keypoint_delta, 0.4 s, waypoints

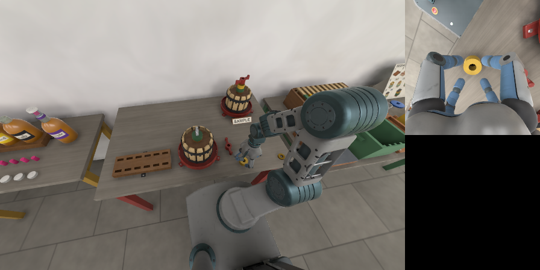R 245 703 347, 0 100 0, -4 0 100, 61, tips 0 -40 158, 40 0 157, 0 40 157, -40 0 157. Base. Head -12 54. Camera 759, 0 81 59, 100 0 0

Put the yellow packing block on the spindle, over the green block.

R500506500501501495501500504t500500500i500500500m500500500r500500500 B500500500
